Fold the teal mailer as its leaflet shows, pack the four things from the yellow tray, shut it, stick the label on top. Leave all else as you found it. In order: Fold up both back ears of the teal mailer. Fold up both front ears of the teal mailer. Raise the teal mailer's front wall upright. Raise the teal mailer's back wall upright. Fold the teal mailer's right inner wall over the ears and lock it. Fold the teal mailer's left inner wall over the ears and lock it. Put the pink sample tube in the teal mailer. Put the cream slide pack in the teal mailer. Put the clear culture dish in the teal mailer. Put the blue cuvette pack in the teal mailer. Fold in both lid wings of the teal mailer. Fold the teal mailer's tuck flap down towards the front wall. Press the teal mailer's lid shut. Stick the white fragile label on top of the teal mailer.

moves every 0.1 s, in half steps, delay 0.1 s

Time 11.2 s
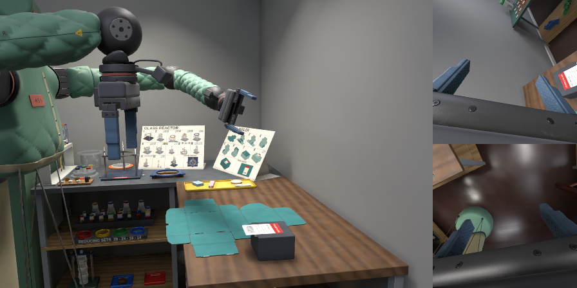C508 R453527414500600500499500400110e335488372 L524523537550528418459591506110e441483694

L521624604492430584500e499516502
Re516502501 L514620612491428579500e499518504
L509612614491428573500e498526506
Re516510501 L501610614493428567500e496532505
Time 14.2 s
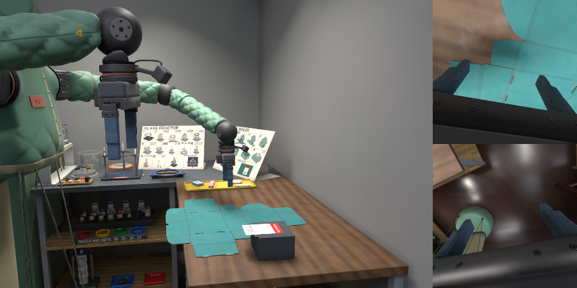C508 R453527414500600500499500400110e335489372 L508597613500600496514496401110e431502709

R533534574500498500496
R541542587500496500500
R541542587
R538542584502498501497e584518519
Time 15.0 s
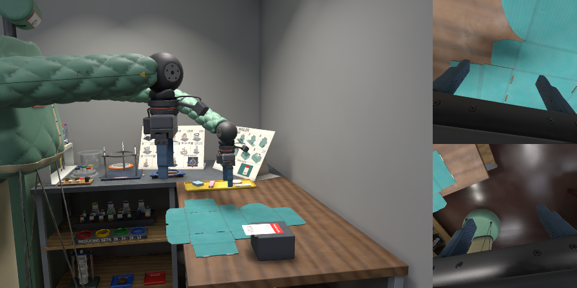C508 R470545447499600501502501400101e361496378 L508597613500600496514496401110e431502709

R541542587503496499496
R540542584e588524541
R537540581501498498500
R538540584
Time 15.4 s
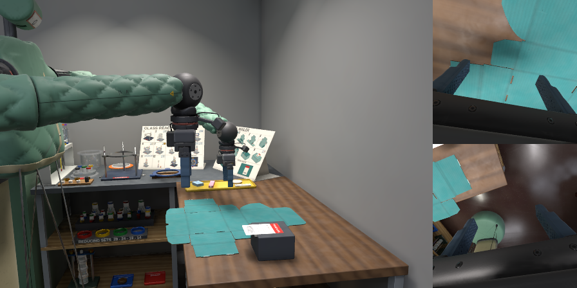C508 R479555466499600502504502400097e378501385 L508597613500600496514496401110e431502709

R538540584500496500496
R538540584
R538542584501498498497
R540542584503498499500e577530561
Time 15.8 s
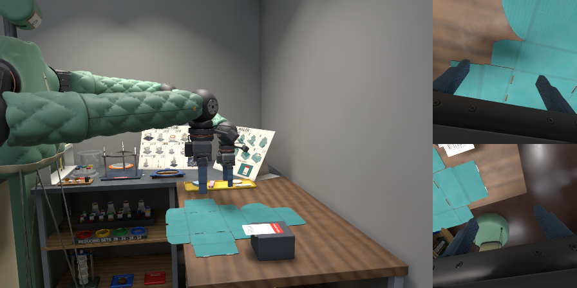C508 R488565484499600502506502400090e394508394 L508597613500600496514496401110e431502709

R538540584503496499500e576528565
R538540584e574530568
R538542584500498500496
R539540582500496500500
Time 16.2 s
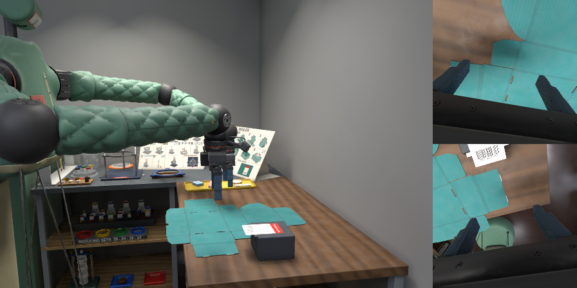C508 R498575502499600503508503400086e409513407 L508597613500600496514496401110e431502709

R539542582
R539540582501498498500
R538540584501498498496e556530579
R537540581503498499500e555528583
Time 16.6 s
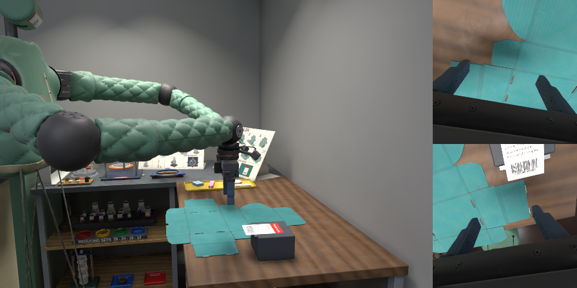C508 R507585520499600503510503401082e422520422 L508597613500600496514496401110e431502709

R538540584503496499497e553530589
R539540580e550530592
R536540577501498498500
R521522547
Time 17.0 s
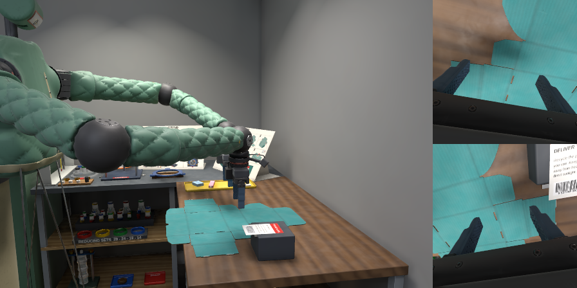C508 R516595539499600504512504401079e433525439 L508597613500600496514496401110e431502709

hold
hold
R497496495
R499504497 L499504497500500500486
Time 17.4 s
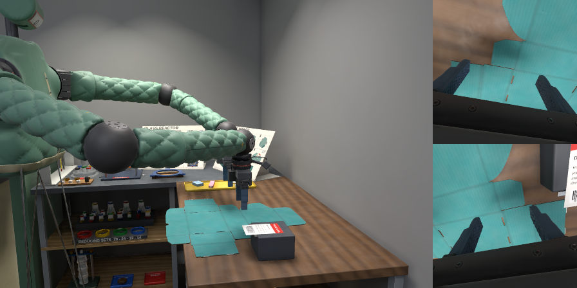C508 R518597543499600504513504401079e435527444 L508597613501600496514496401110e431501709

R499536496500498500500 L497536497
R499568489 L496568494500498500473
R498584487500498500500e496540520 L494582494
R498582487501496498500e498538520 L492582491501498498496
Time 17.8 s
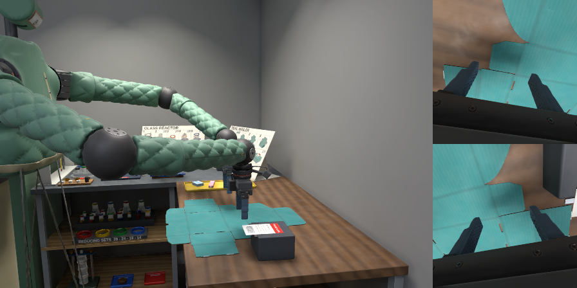C508 R518607541499600504514504401079e434531445 L508607613500600496514496401083e432506708

R497564491e498534520 L494564494
R496548492e501528523 L495544496
R499532496 L496532499500500500500
R496524499 L498524499
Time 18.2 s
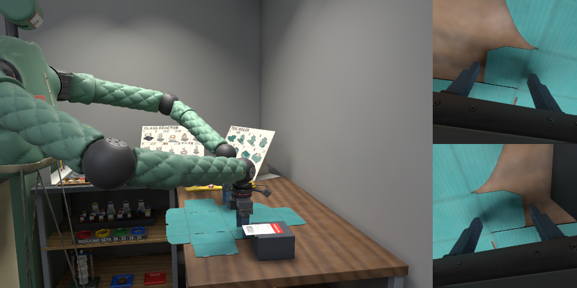C508 R518621540500600504515504401079e433537447 L507621612501600496515496401079e432514704

R498512499 L498512499
hold
hold
R496502505 L498500493
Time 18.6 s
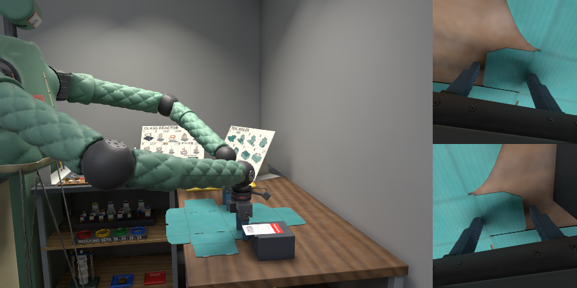C508 R518623540500600503516503401079e433538448 L507623612501600497515496401079e433515703

R497498510 L500496487
R496496513 L501496485
R494496513 L500494487
R495488509 L499486491
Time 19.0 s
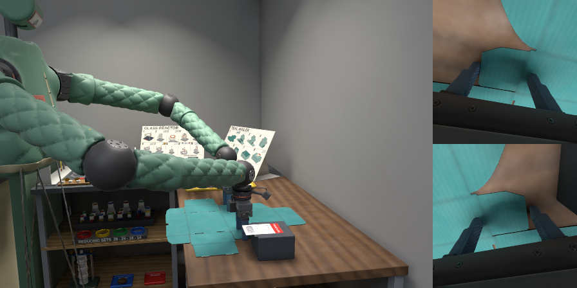C508 R518623541500600503515503401079e433539449 L507623610500600497515496401080e433516702

R496476505 L497476495
R497466510 L497466491
R496464511 L497464489
R496476499 L496476501
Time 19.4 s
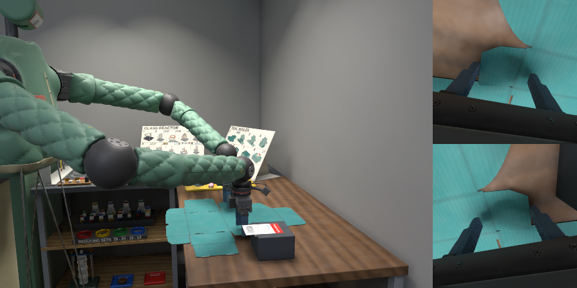C508 R518619542500600503515503401080e433537448 L507619609501600496515496401080e433514703

R499496483 L496494513
R502520482 L497520516e502514492
R501534492 L498534508
R497526501 L499524497
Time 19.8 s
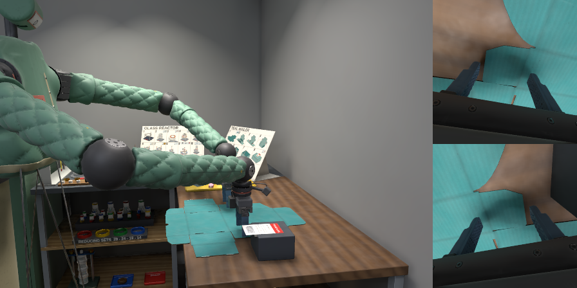C508 R518620540500600504515504401079e433537447 L507620611501600496515496401079e433514704

R498506506e510504522 L501506492
R498496508 L499498491
R497494510 L497494491
R496488507502500501500 L498486493
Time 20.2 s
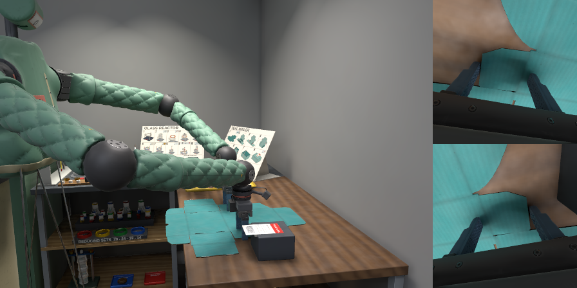C508 R518623541500600504515504401079e433538448 L507623610501600496515496401079e433515703

R497478503504500501500 L500478494498500499500
R496470507506500500500 L499470489494500498500
R496466511510500501500 L498466487490500499500
R494462517518500504500 L500462481482500496500
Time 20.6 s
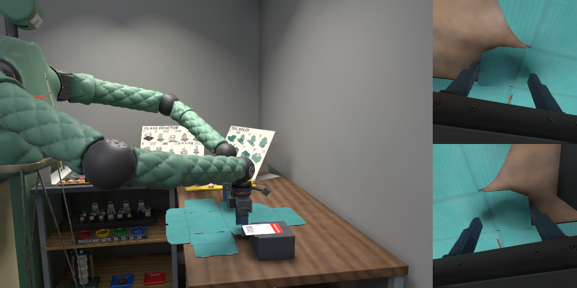C508 R517618542499600507515507401080e433538447 L508618609501600493515493401081e433514704

R493462521524500504494 L501462477474500496494
R494466525530498504500 L502464473470502496500e487514513
R493472529534498505484 L501470471468502496484
R494478525532500504500 L502476473468500494500
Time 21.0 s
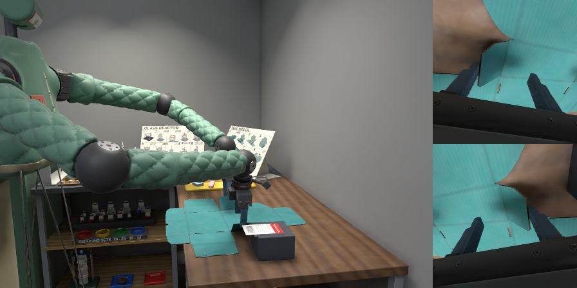C508 R517611547496597525515525404066e430539444 L508610605503597475514475404080e429514709

R494480523530500505488 L502480473470498495473
R494482523526500504500 L502484475474500496500
R492490525520500502490e498522514 L500492473480500498484
R493498527516500501500e502520520 L502498469482500496500
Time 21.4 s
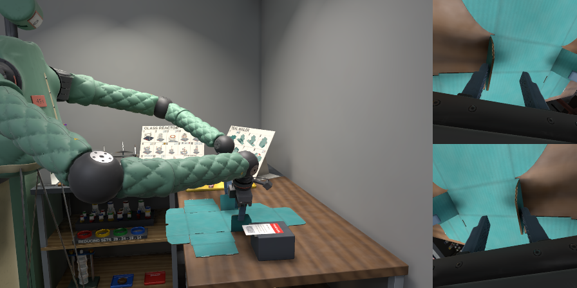C508 R516608552493590544514544411044e427544442 L509607599507590456513456411044e424519713

R495506528514500502492 L502504467486500498492
R493516529 L502514469
R493522529500500500495 L502524469502500501495
R494526523492500498500 L502528473508500501500e531510456
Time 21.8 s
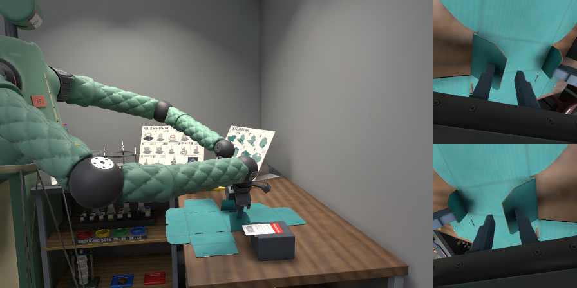C508 R515610559492586550513551415030e426548444 L510610593507586450513449415030e424524712

R494528517488500498500 L502528480513500500500
R496526511488500498500 L501524485512500502500
R497520510490500497500 L497520489508500501500
R496510505 L498510493504500499500
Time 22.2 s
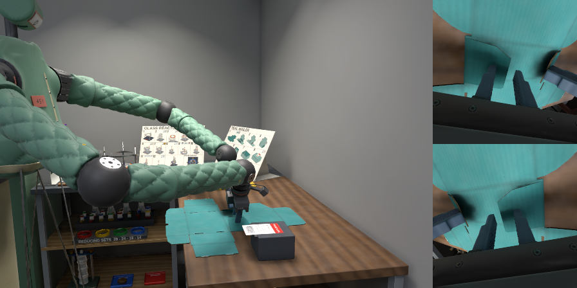C508 R514617563493590543514544411030e429549449 L511616589506590457513456411030e429524705

hold
hold
hold
hold
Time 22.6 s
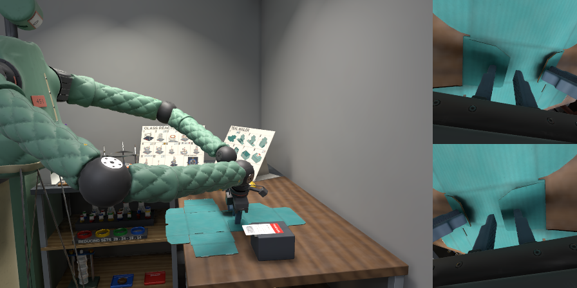C508 R514618563494591542514542411030e429549450 L511617588507590458513457410030e430524704

R497496497 L497498497
hold
R497496497 L497498497
L497498497
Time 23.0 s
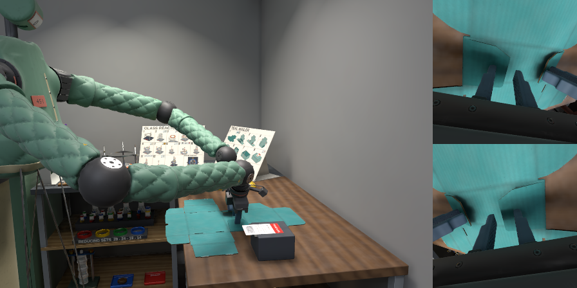C508 R514618563494591542514542411030e429549450 L511617588507590458513457411030e430524703

hold
hold
R496458486 L493458508
R492420474498500499506e507466479 L485422520502500501506e496466520
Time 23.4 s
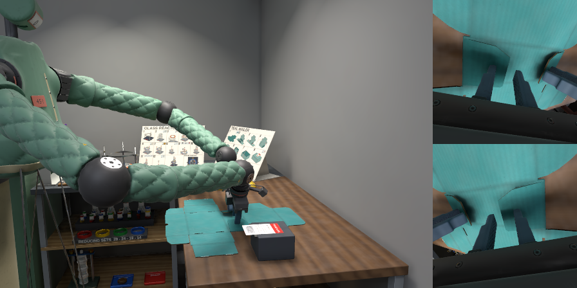C508 R514617562494591542514542411030e429549450 L510617588507591458513458410030e430524703

R474414464494500498500e502458467 L466416527506500502500e493456527
R454434455490500499517e492464460 L443430526512500502514e489460528
R434462449484500499500 L422460525516500501500e488470523
R424488450480500498511 L413486522520500504510e493478515
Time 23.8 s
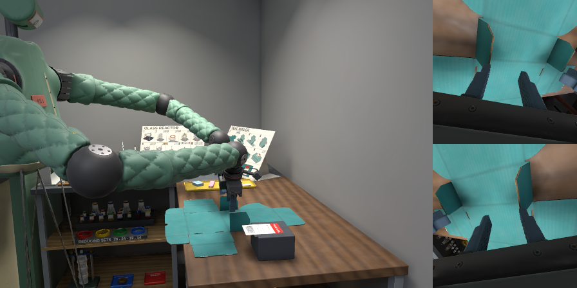C508 R507601554495593537514537408047e427540439 L501601594506593464514463408047e427514712

R418500448480500498500 L407500522522500505500e494484511
R416502447477500499511 L405502522524500504511e494486511
R416502449477500499500 L405502522523502506500e498488506
R414502449478500497509 L401502520523502506509e499492504
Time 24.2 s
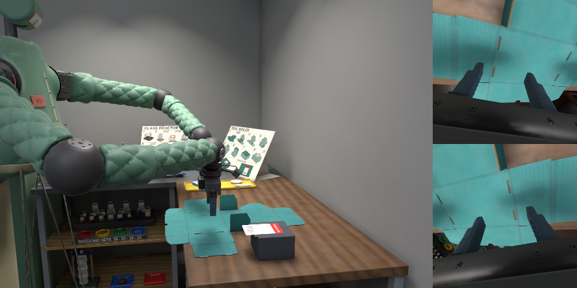C508 R489601543497598521515521403069e421535428 L481601599504598479515479403068e423509717

R414506453480500498500 L403506519522500503500e499496502
R415516458482500498500 L407516516518500504500e501504498
R423536466487500500500 L416536506511500504500e502520494
R433550478494498500500 L431550499508500502500
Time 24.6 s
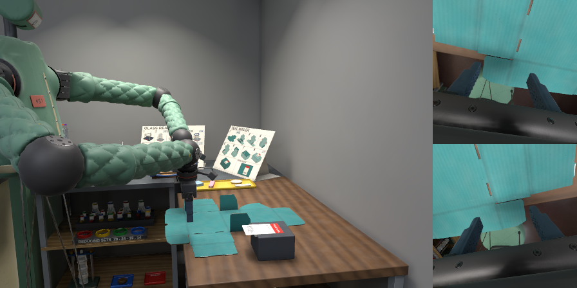C508 R471604533500600506515506401078e415532419 L461604603501600494515493401077e422507720

R461536491 L459536497
R488510498 L488510498500500500503
hold
hold
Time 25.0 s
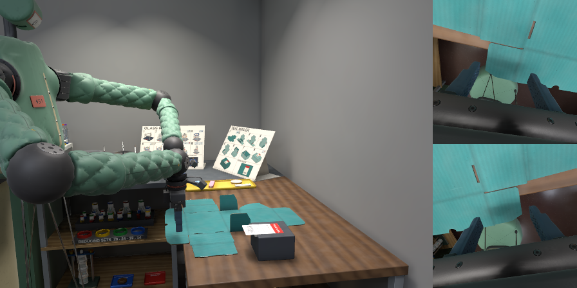C508 R464610531500600505516505401078e411535416 L454610603501600496515496401080e421511719

hold
hold
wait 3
R499496502 L497496501
L499496502
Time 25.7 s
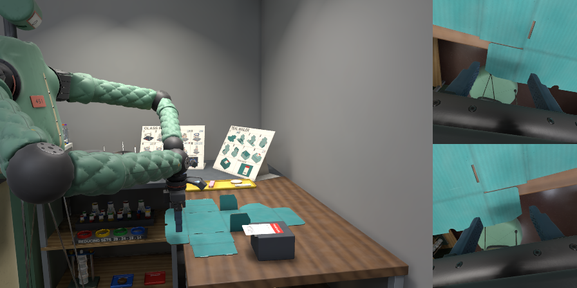C508 R464610531500600505516505401078e410535416 L454610603501600496515495401080e421511719

R497498501 L499498502
hold
hold
hold
R496532501 L494532498498500499500
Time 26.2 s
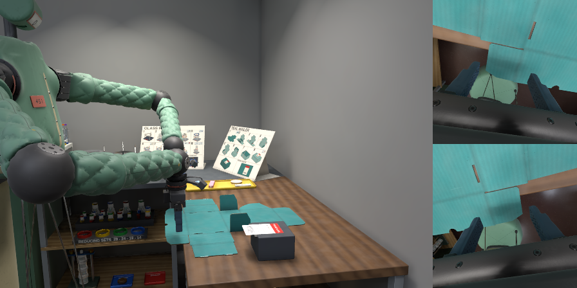C508 R464610531500600505516505401078e411535416 L454610603501600496515495401080e421511719

R494564500502500501500 L492564498
R496562501 L494562498498500499500e505534485
R500536500 L498536499e506516487
R498514499 L497516501
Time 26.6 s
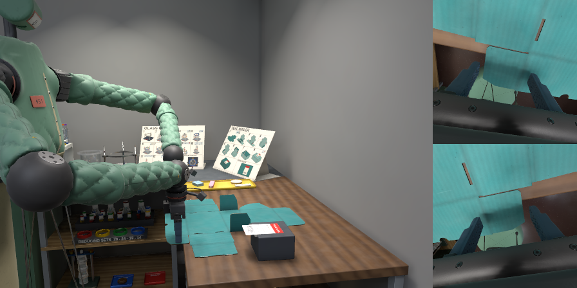C508 R464621531499600506516506401078e409540417 L453621603501600494515494401080e421517718

R496502501
hold
hold
R499498504 L500498494
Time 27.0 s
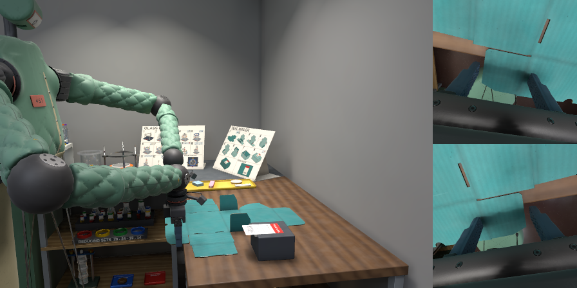C508 R463623531499600506516506401078e409541418 L453623603501600494515494401080e421518717

R497498510 L501498490
R497498510 L501498490
R498496508 L499496491
R496486505 L498488493
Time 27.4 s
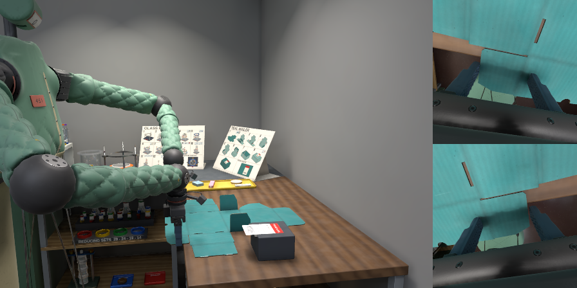C508 R463623533499600506516506401078e410541419 L453623601501600494515494401080e422518716

R496476507502500501500 L498478493
R496470511 L499468489498500499497
R496468511e513490506 L499468489
R498478499500500500500e510488503 L497478501500500500500
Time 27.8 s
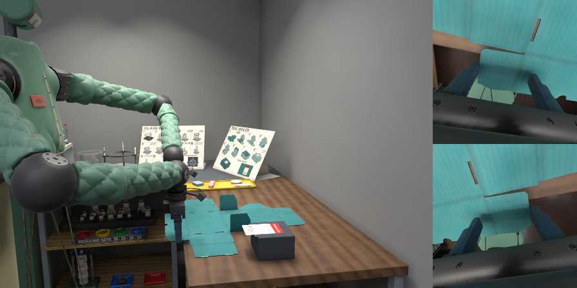C508 R463619533499600505515506401080e410540419 L453619600501600495515495401082e422517716

R501496485498500499500 L496496513502500501500
R501520485 L496518513
R500534494 L498534506
R497526501 L498526499
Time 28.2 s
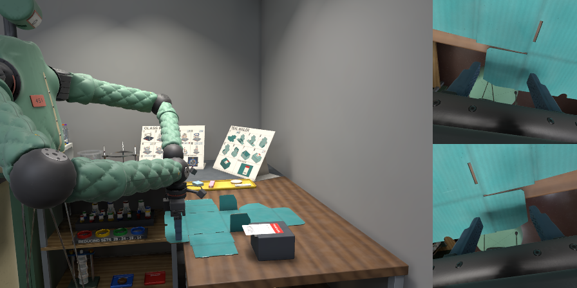C508 R463619532499600504515504401078e410539418 L453619602500600496515496401078e422516717

R498506506 L500508494
R498498508 L499498491e513498485
R497496510 L499496491
R496488507 L498486493
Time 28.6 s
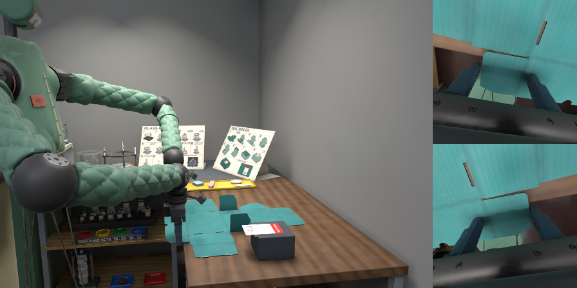C508 R463623533499600504515504401078e410541419 L453623601500600496515496401078e423518715

R496478507503500499500 L497478495496500499500
R497470510506500500500 L499472491494500498500
R496466513510500501500 L500468487490500499500
R496462518518500504500 L502464482482500498500
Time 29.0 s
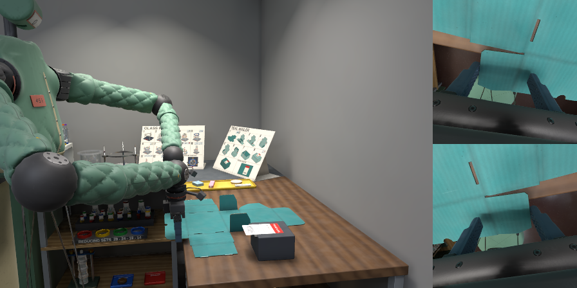C508 R463619534499600506515506401079e410540418 L453619600501600495515494401080e422516716

R495462522526500504495 L503462478474500496495
R493464527532500504500 L502464475468500494500
R495470528534500505486e482506486 L503470472466502493489
R496474526532500504500 L502476475468500496500e473508525
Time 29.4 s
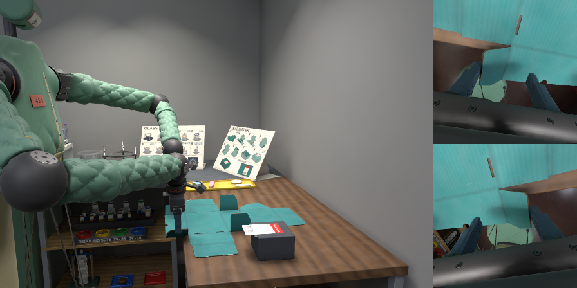C508 R462611538497598522515522404076e407539415 L454611596504598478515478404075e417516722

R494480523528500503487 L502478475472500497487e479508518
R494486523524500504500 L502486475476500496500e486512510
R494492525520500504490 L502494475480500496490
R493498529518500504500 L503500472482500496500
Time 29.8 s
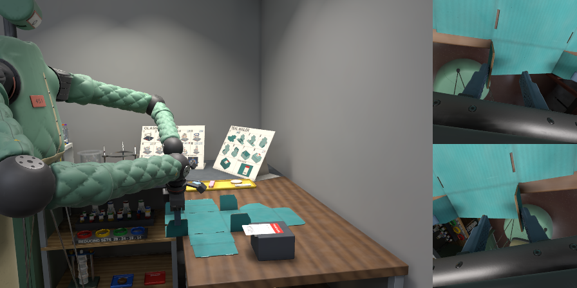C508 R462608543494591542514542410052e402541411 L455608591506591458514458410052e412517727

R495504530515500501493 L504506470486500498493
R493516529 L502514469
R493524529498500499495 L502522469500500500495
R494528525492500499500 L502528473508500501500
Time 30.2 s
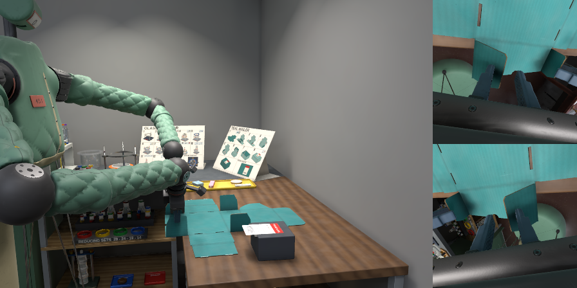C508 R461609549493586550513551415035e402545413 L456609585508586450513450415035e412522725

R496530520490500499500 L500530481512500502500
R498526514490500499500 L498526487512500502500
R497520510490500497500 L499520491510500501500e526504471
R496510505 L498510493
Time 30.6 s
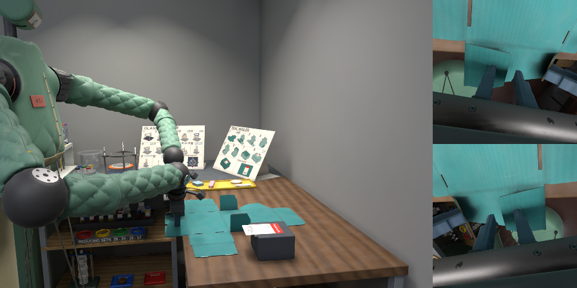C508 R460616554493589544514545412030e406548419 L456616580506590456513456411030e418525718

R496500501498500499500 L499502497
hold
hold
R499498502
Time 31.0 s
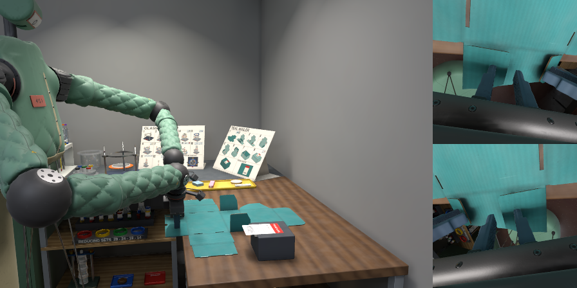C508 R460617554494591542514542411030e406549420 L457617580506591458513458410030e419525716

R501494492494500498503 L497494510506498494503
R501486471485502493500 L493486527516496484500
R503478457480502489506e508470488 L490480539524494478504
R503476453478502489500e508468488 L490478543527494475500
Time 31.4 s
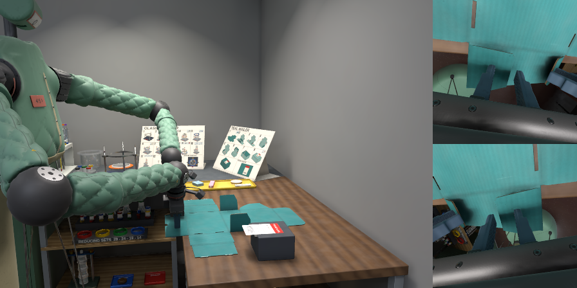C508 R460616552496593537514538408033e407547419 L456616582512592463512462408033e419524717

R503478453478502489504e508472490 L492476544527494475504
R505478453478502489500 L492476544527494475500
R519472466480504489500 L493484534525494475500
R544464487483508486500 L497498516519494473500e515512480
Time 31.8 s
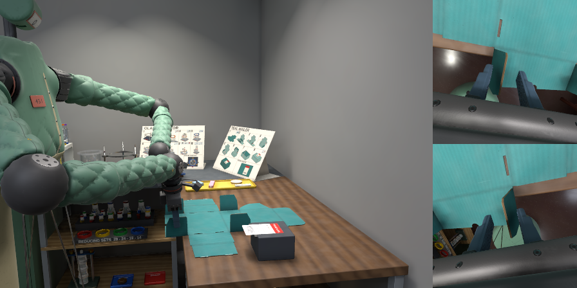C508 R462612541505597522516521404040e407540415 L455612592530594483511479403040e418522719

R563456501486510485503 L501506503514494471500
R569454508487510483500 L504506501514496469500
R567454507487510483500e545478538 L500506500514496471500
R563454506487510483500 L500506500512496470500
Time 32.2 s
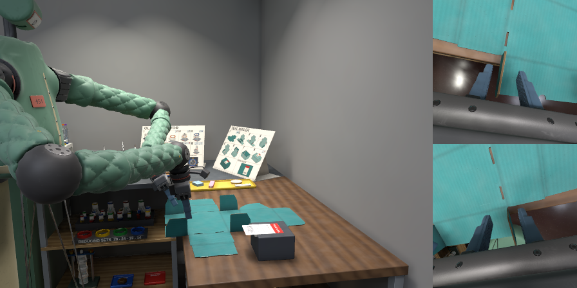C508 R474603540517598510510509401043e414536420 L455612594551586496512489401040e420526715

R549462505488510486500 L500504500512496470500
R520482504 L500504500514496471500e517526466
L500504500514496471500
R499498497 L499504497514496471500
